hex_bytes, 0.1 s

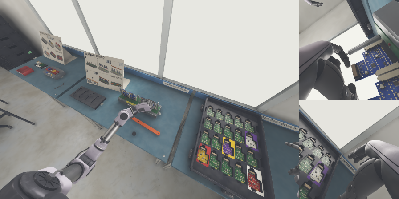R 610 494 53, 34 93 15, 41 -28 87, 96, tips 15 -12 123, 26 105 124, 5 106 125, -16 106 122, -40 102 103. L 7 600 445, 41 5 91, -90 16 40, 22, tips 16 -21 108, 23 -72 110, 5 -44 71, -11 -41 63, -27 -38 57. Base. Camera 744, 0 80 60, 100 0 0

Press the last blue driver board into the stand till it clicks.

8008008008008008000008008008008008008008008008008008008008008008007EA82A7F975484F85CC5D80080080080080080080080080080280D81880380C80C800800800
